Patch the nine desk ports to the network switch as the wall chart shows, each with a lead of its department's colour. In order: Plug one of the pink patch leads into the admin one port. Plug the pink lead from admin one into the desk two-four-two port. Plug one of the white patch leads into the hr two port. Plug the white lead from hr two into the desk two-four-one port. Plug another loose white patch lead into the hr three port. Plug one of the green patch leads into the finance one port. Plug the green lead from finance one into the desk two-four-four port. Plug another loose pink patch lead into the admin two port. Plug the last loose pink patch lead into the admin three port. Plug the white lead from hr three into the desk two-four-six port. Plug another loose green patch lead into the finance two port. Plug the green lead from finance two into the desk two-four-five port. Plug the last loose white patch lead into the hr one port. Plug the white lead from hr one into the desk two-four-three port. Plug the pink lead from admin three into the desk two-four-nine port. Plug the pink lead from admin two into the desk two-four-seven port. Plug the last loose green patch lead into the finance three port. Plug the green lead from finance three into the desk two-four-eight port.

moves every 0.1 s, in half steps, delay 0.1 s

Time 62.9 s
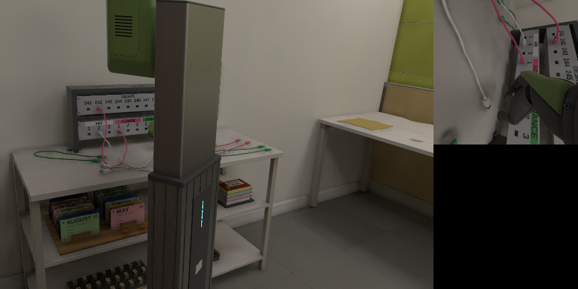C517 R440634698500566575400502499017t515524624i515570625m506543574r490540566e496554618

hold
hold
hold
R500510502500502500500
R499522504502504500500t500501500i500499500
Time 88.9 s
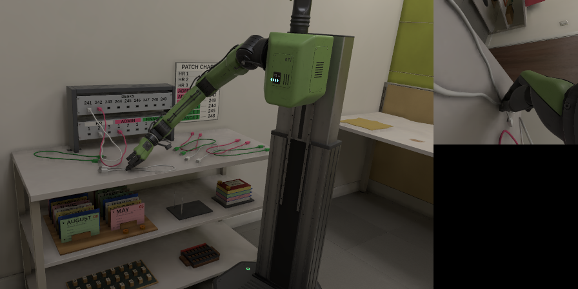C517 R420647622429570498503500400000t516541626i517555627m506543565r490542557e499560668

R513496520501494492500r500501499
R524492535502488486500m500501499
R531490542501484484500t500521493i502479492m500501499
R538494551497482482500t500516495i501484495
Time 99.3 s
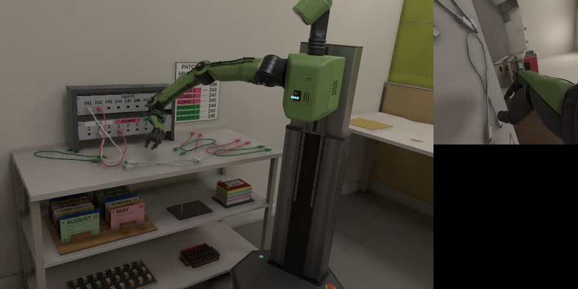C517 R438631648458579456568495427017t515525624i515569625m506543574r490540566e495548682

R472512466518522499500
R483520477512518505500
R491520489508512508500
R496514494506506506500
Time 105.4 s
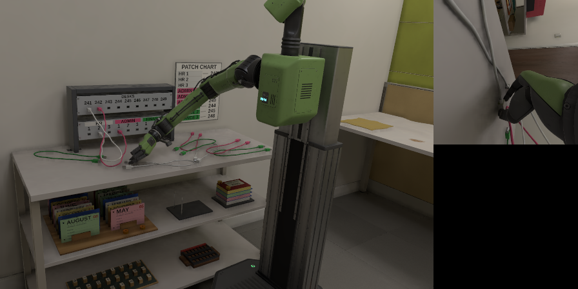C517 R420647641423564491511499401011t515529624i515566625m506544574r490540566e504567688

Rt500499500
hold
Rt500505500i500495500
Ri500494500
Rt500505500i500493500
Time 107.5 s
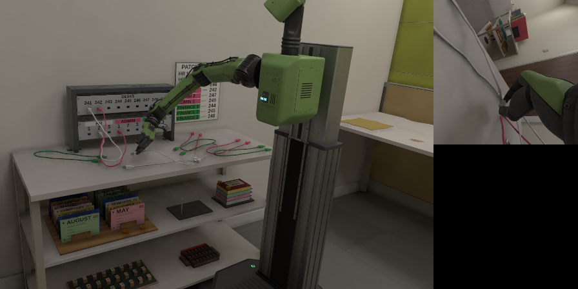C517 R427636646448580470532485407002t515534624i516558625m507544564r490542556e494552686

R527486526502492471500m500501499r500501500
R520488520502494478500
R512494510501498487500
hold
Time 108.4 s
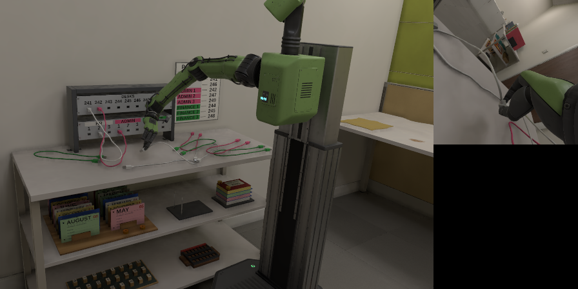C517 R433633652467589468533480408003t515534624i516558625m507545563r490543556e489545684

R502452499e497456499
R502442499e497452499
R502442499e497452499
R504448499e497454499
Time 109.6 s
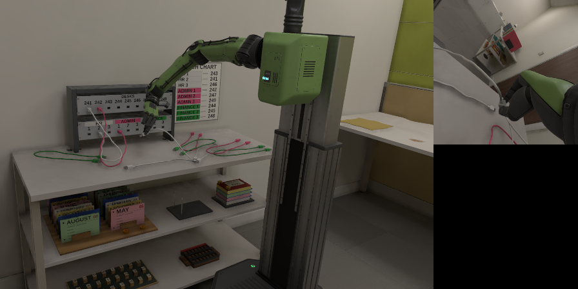C517 R433615652467589468533480408003t515534624i516558625m507545563r490543556e489527684

B500500516
B500500531
R499500496 B500500540
B500500535
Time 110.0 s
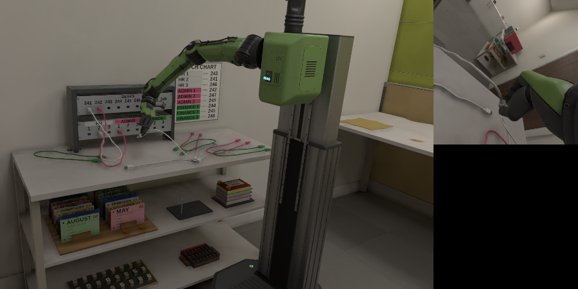C517 R430615643469589466539480410003t515534624i516558625m507545563r490543556e485527680

B500500519
R503498503
hold
hold
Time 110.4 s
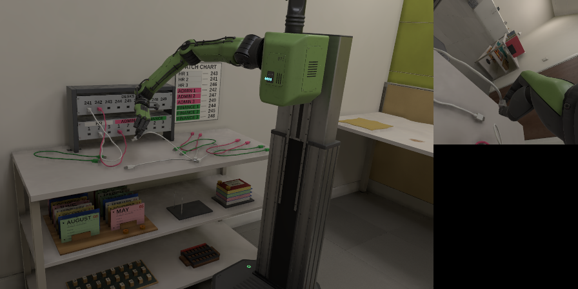C517 R428615635471589465543480412003t515534624i516558625m507545563r490543556e480527673

hold
hold
hold
hold
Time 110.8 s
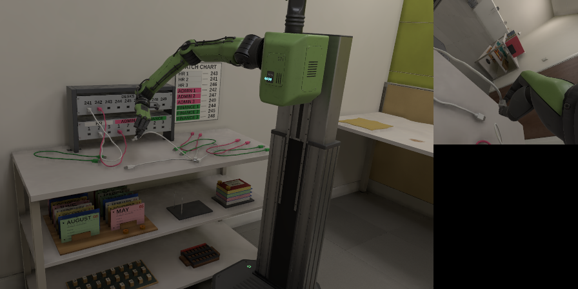C517 R428615636471589465543480412003t515534624i516558625m507545563r490543556e480527674

R486504516506508500500
R469508531513518503500
R456512545520524505500
R448514553526528506500
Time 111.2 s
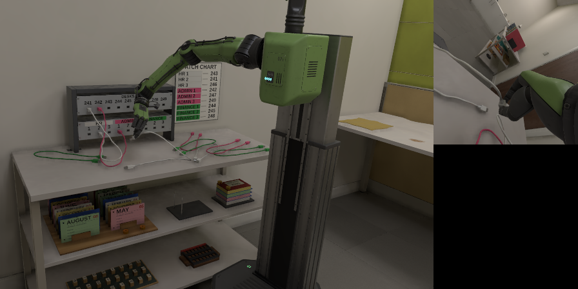C517 R423616640467591473536485408003t515534624i516558625m507545563r490543556e480527674

R442516556535530507500
R440518555540528510500
R442520548539530515500
R448522538536530520500
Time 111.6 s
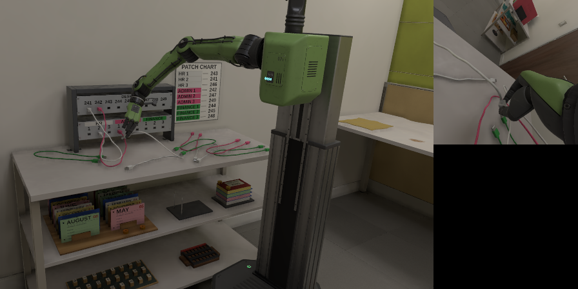C517 R411620653459591504516511402003t515534624i516558625m507545563r490543556e477524671

R458522528531530523500
R470520518525526526500
R477516514522526527500
R481508515520528530500
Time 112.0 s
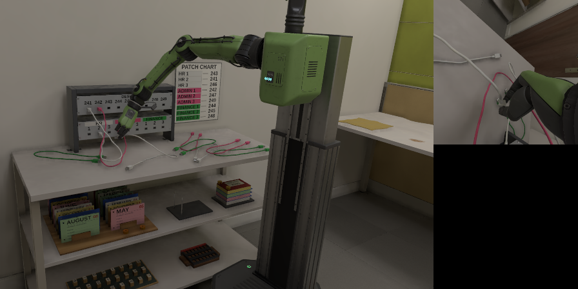C517 R403624660448580532492532406003t515534624i516558625m507545563r490543556e475522669

R482500517514532531500
R485494521508536531500
R484492525497540530500
R482494525488542526500
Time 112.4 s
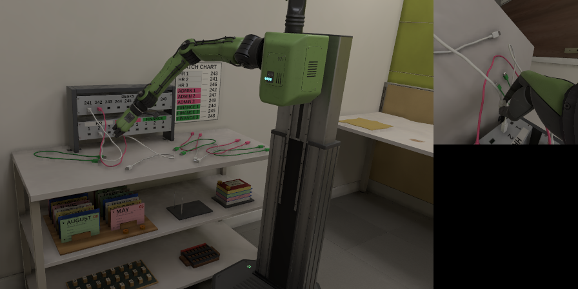C517 R399623665443564551462535414003t515534624i516558625m507545563r490543556e479526673

R481498523481542523500
R479502522478542520500
R478506520478540518500
R476508521479538516500
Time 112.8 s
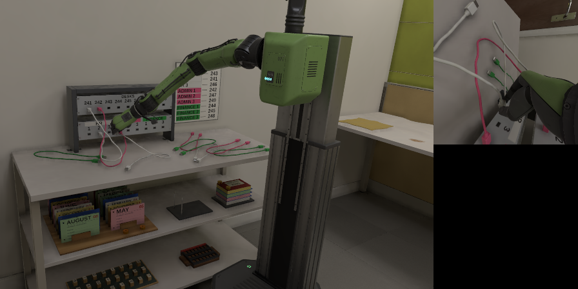C517 R395623670451563559433516427003t515534624i516558625m507545563r490543556e487538678

R475510523483532513500
R474512525487524512500
R475514525492514508500
R483512521
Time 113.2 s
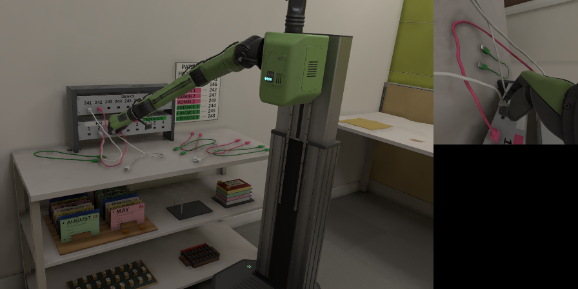C517 R391626676458567562418501443003t515534624i516558625m507545563r490543556e491551675

R490506511
R495502503501500502500
hold
hold
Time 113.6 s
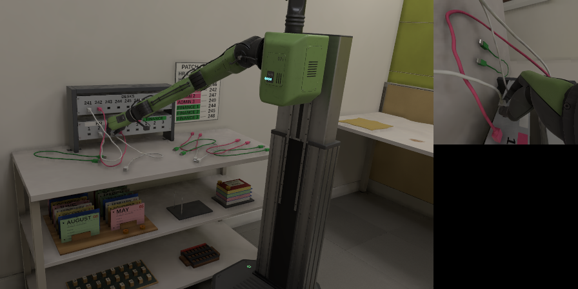C517 R389627678457566562418500443003t515534624i516558625m507545563r490543556e491556672

Rt506535483i507468483
hold
hold
hold
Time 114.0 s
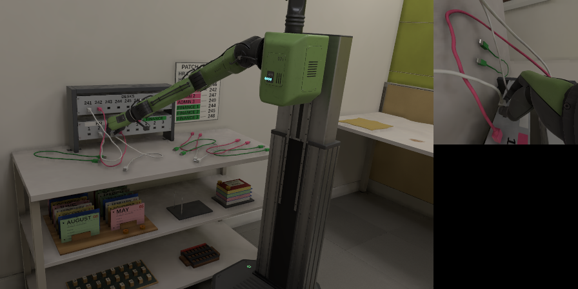C517 R389627678457566562418500443003t516534624i516558625m507545563r490543556e491556672

R502498499
hold
R502498499
hold
R500498500500500500500
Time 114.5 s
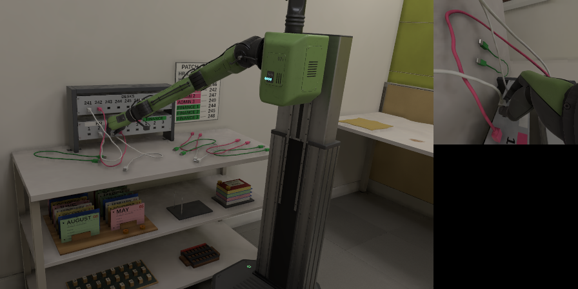C517 R389627678457566562418500443003t516534624i516558625m507545563r490543556e491556673

hold
R501500502
R500500506502500499500
R496500509
R494500508502500501500
R494500508
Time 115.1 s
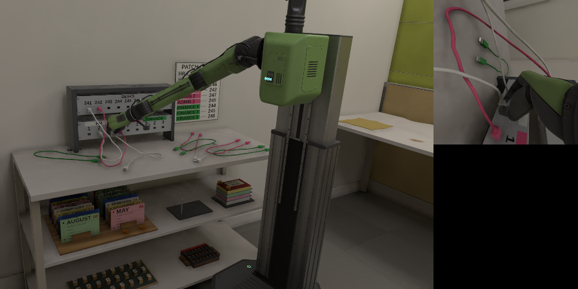C517 R388627679457566562418500443003t516534624i516558625m507545563r490543556e491556672

R494498508
R496498507
R498500507
R498500507
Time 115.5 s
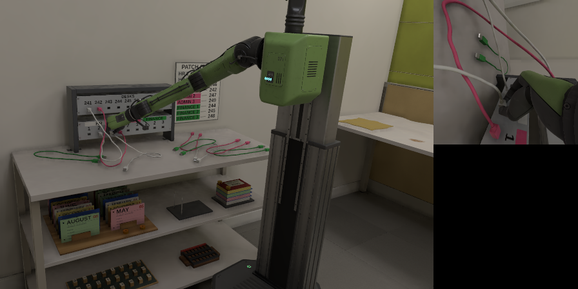C517 R387627681457565563418500443003t516534624i516558625m507545563r490543556e490557672

hold
hold
hold
R498500509500500500500
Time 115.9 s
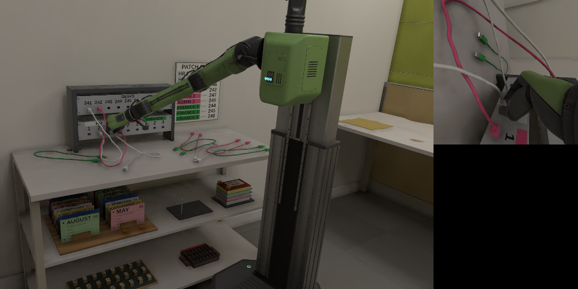C517 R387627681456565562418500443002t516534624i516558625m507545563r490543556e490557671

R496500516
R495500520502502501500
R495500520502502501500
R494500524
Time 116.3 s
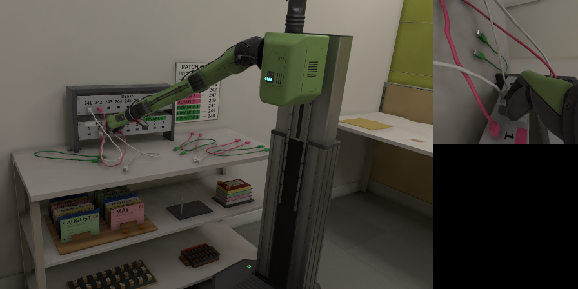C517 R386627682456564562418499443002t517534624i516558625m507545563r490543556e490558670

R493502531502502501500t503534483
hold
hold
Rt502533484i507466481
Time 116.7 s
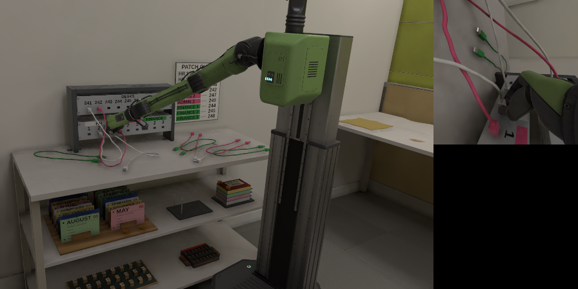C517 R385627684455564562418499442002t518535624i516559625m507545563r490543556e489559670

hold
Rt501526489i505473487
R501500510t500509497i501490497
R502500499t500499500i500501500
R501500498t500498500i499501500
R501500498500500500500t500497500i499502500
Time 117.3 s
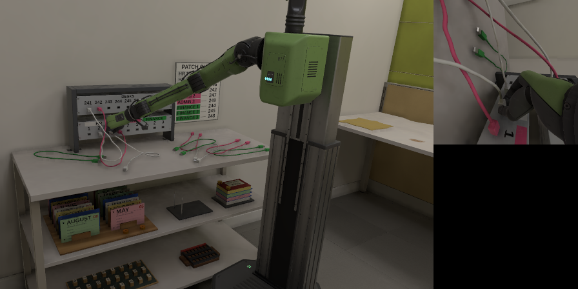C517 R386627684456564563418499443004t518534624i516560626m507545563r490543556e490558670

R501500498t500496500i499503499
Rt499495500i500504499m500500502r500498504
R499500496t498496500i500504499m500499507r500499505
R501498496t498496500i500504500m500499505r500499505
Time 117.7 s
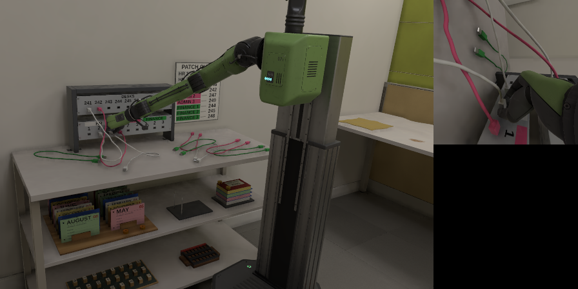C517 R386627684456564563418499443010t518530624i515564625m507545564r490543557e490558670

R507488488t499496500i500503500m500498505r500499505
R515476478499502498500t499497501m500499504r500499505
R524466467499502496500r500499504
R534462462500502494500
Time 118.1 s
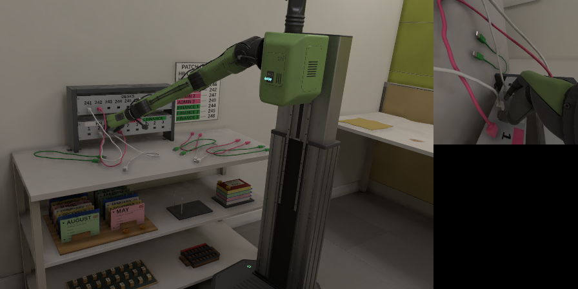C517 R388624680457565563417500444016t516524624i515569625m507542571r490541565e490551674

R542468471502506493500m499501502
R549478481504510493500
R552490493509512494500
R554496500512514497500
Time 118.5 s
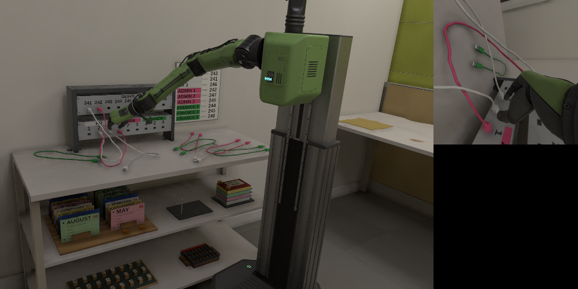C517 R396618674463565567415505448017t515524625i515569625m506543573r490540566e484532676

R545500505513514501500m500500501e457442470
R526500506e459454469
R510506499e477480481
hold
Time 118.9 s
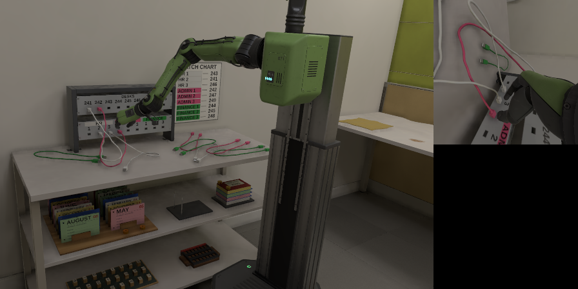C517 R404617675468560573411508455017t515524625i515569625m506543574r490540566e478525672

hold
hold
hold
R498500501
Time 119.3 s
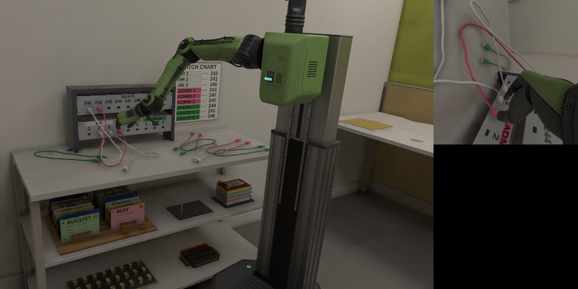C517 R404618675468560573411509455017t515524625i515569625m506543574r490540566e478525672

R502500501
R529498507509508504500e495496495
R563496513519516510500e489492490
R591498518523520510500
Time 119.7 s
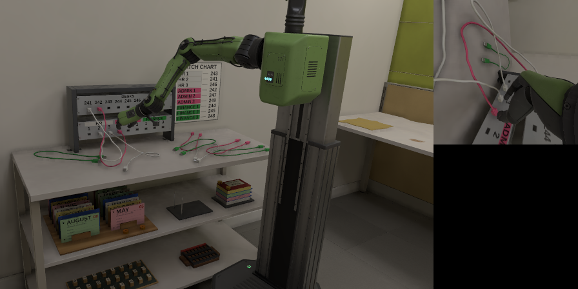C517 R406618676470558575410509457017t515524625i515569625m506543574r490540566e478525672

R607504522520522507500
R611514521510520499500
R613526514500520494500
R608536493485520491500
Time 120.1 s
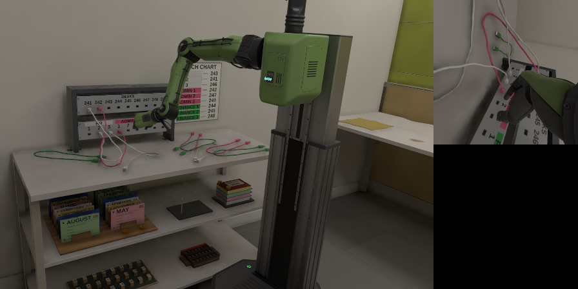C517 R427618680479547586405510471017t515524625i515569625m506543574r490540566e479525673

R600544470473522492500
R593544453466520494500
R590540448464520495500
R579532446468518496500
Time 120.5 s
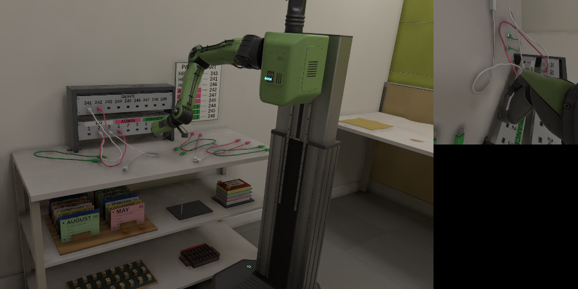C517 R451628673495564577402511485017t515524625i515569625m506543574r490540566e493535683

R566524450472516497500
R549516458477512498500
R537512468483508498500
R520508480491506498500
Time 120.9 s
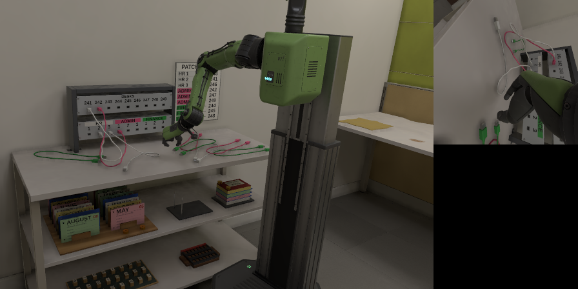C517 R463633664503576565401510493017t515524625i515569625m506543574r490540566e499539685

R509504494
R502500499498500501500
hold
hold
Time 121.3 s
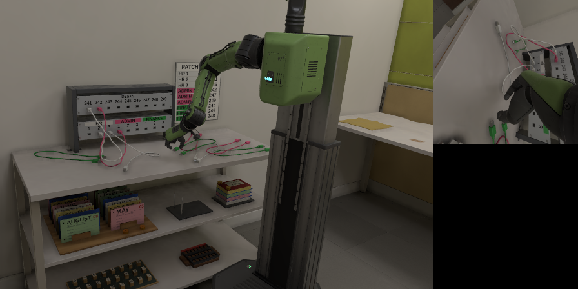C517 R466634661505579561401511495017t515524625i515569625m506543574r490540566e501541686

hold
R500492500e502494499
R500478500e502480499
R500460500e498462499
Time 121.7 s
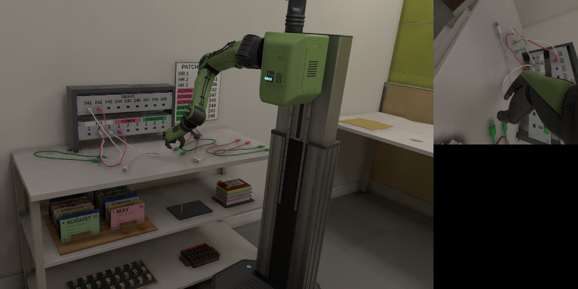C517 R466633661505579561401511495017t515524625i515569625m506543574r490540566e501539686

R500448500e491446498
R500440500e482436494
R500444500e489444497
R498452501e498454501
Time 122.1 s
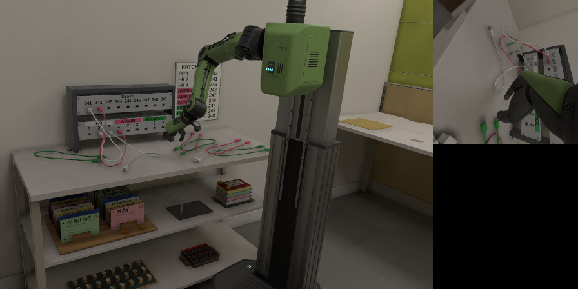C517 R466623661504579561401510495017t515524625i515569625m506543574r490540566e499529685

R498454501e504458501
R500452500e500454500
R500456500e504460501
R500468500e517474504
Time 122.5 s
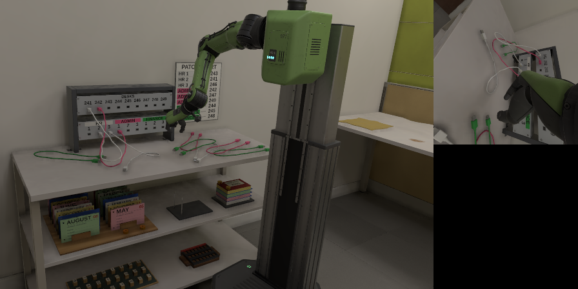C517 R466612661504579561401510495017t515524625i515569625m506543574r490540566e500517685

R500484500e513490503
hold
hold
hold
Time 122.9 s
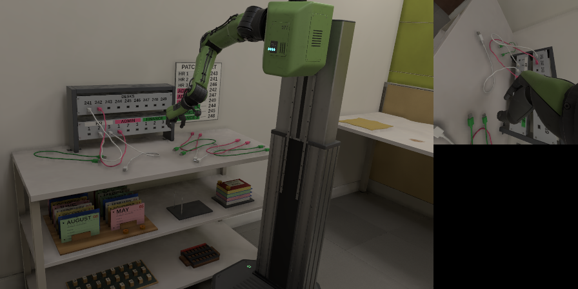C517 R466609661505579561401511495017t515524625i515569625m506543574r490540566e501516686

hold
B500500499
B505500492
R500500500 B514500478
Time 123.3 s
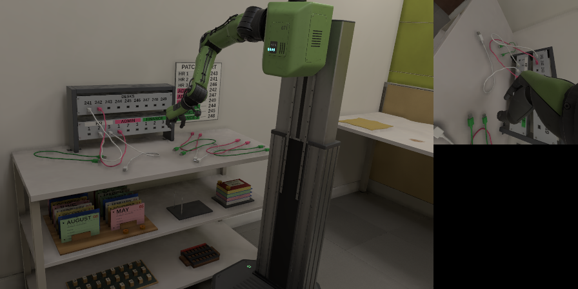C517 R466609661505579561401511495017t515524625i515569625m506543574r490540566e501516686

R498500501 B526499461
B536498446
R497502499 B542498436
B545497432
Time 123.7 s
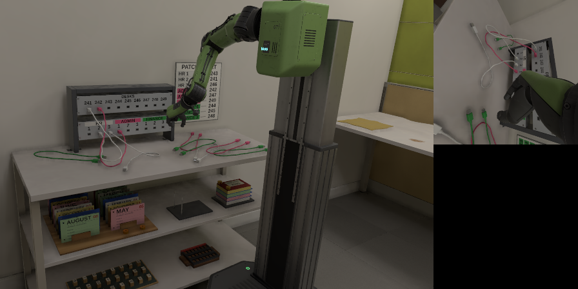C517 R467609667511579560401510505017t515524625i515569625m506543574r490540566e503515687

R503500501 B546497429
B544497434
B538498444
B530499456
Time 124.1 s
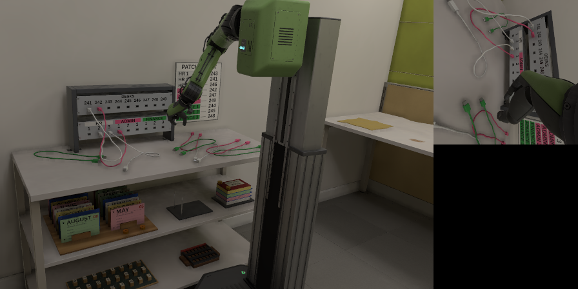C517 R469609677523579556404511525017t515524625i515569625m506543574r490540566e509515690

B519499471
R503498500 B508500487
R502498499
hold
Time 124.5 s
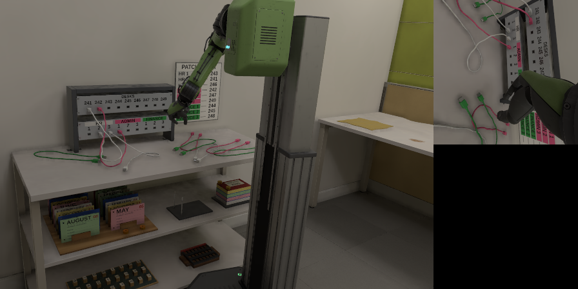C517 R469609681529579554407511534017t515524625i515569625m506543574r490540566e511515690

hold
hold
R488516507494502502500
R481534517488502507500
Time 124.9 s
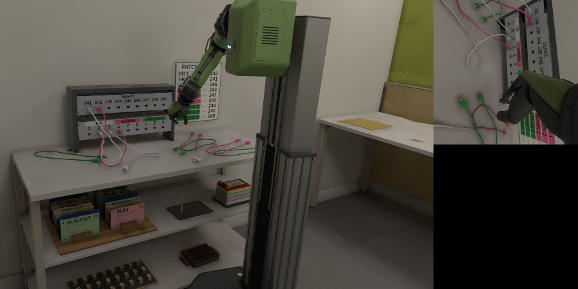C517 R470609681528579554406511534017t515524625i515569625m506543574r490540566e511516690

R475548527480504510500
R471554532474504512500
R468556537471504515500
R466556541471504515500
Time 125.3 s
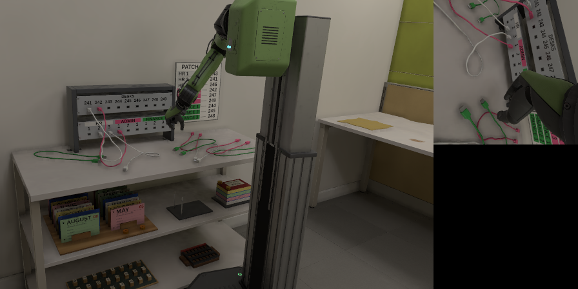C517 R465619685524587543407509535017t515524625i515569625m506543574r490540566e513518689

R470552543469504516500
R476544544467504515500
R480538543467504515500
R484534542468506517500
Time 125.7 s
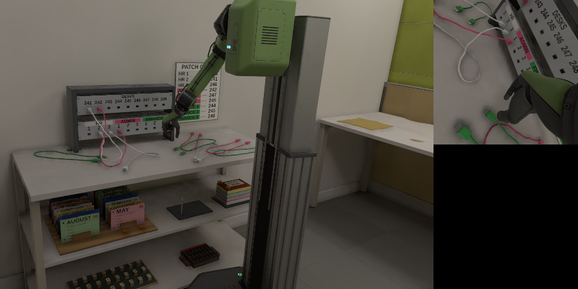C517 R459630694516596521407507536017t515524625i515569625m506543574r490540566e516522688

R493526540468506514500
R502518539468504514500
R508512537467504515500
R515506533467504515500
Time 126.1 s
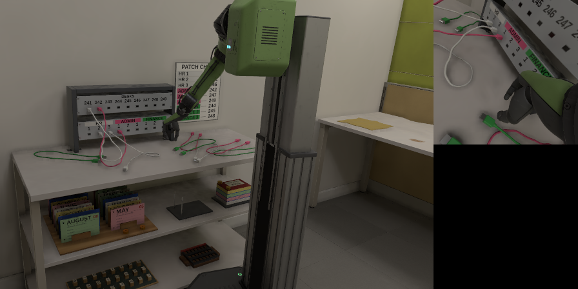C517 R457636702505600498408506538017t515524625i515569625m506543574r490540566e518526687

R521500531468504514500
R528494527468502514500
R534488522468502514500
R538484516470502513500
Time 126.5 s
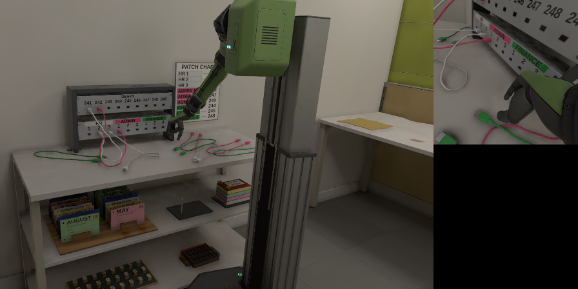C517 R461636708495596474408505539017t515524625i515569625m506543574r490540566e521531684

R535488506473504511500
R528496494479504509500
R515510483489504506500
R503518480
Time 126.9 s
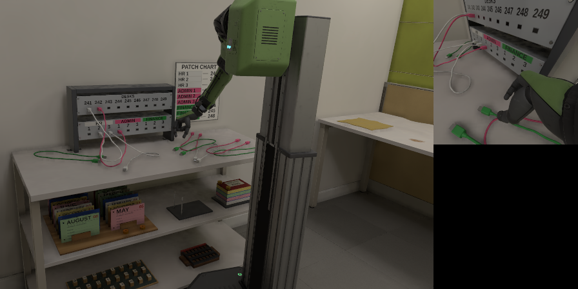C517 R468633709486589456409506541017t515524625i515569625m506543574r490540566e522536682

R496514485501502502500
hold
hold
R500500500500500500500
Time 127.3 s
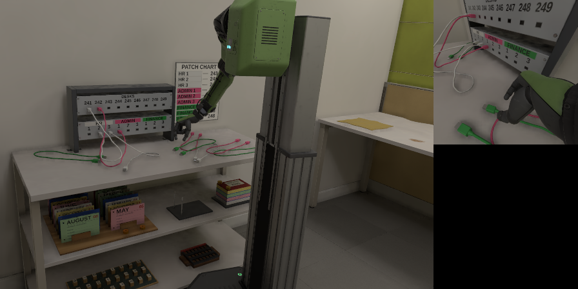C517 R468636706484588455409505542017t515524625i515569625m506543574r490540566e523539680

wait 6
R496510491501502502500
R493522480504502502500t500501499i500501500
R491530474504502502500i500499500
R491532474504504502500t500501500
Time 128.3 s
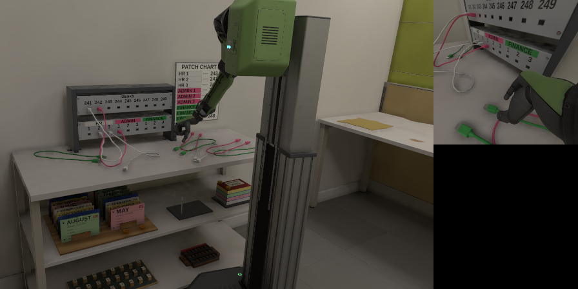C517 R467638704483588456410504543017t515525625i515570625m506543574r490540566e523540679

R490528477504504502500t500506499i500495499r500500499
R493524480504502502500t500501500i500498500r500499500
R493518485t500506499i500494499m500500499r500500499
R496514488501502502500t499498501i499500501m500501500r500500501
